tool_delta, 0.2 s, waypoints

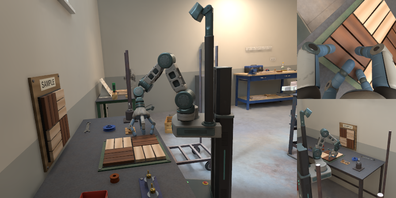R -56 420 1106, 7 87 -49, -99 0 -15, 80, tips 0 -50 157, 41 0 158, 0 50 157, 13 0 136. Base. Camera 467, -1 19 98, 100 6 0

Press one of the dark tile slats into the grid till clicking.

R491500513500500500501i500500500m500500501r500500500 B500500501
